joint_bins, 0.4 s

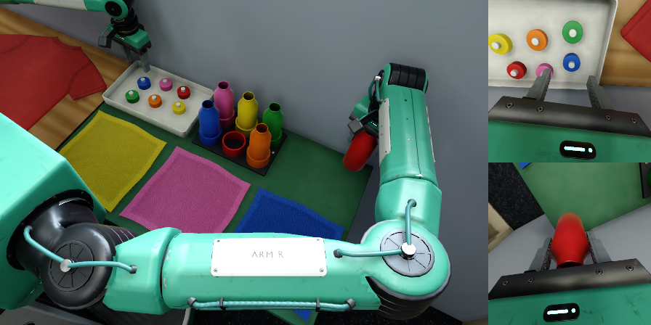R joints 110 60 -114 83 -80 83 -150, 633 -480 168, 1 1 -100, 18 98 1, 55. L joints 87 46 -91 107 87 -87 61, 564 206 106, 0 0 -100, 1 100 0, 60. Torso joints 591. Base. Camera 76 -476 841, 44 26 -86, 56 -83 4

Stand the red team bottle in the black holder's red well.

154 131 130 153 137 150 166 119 128 128 128 128 128 128 128 139 128 128 128 128
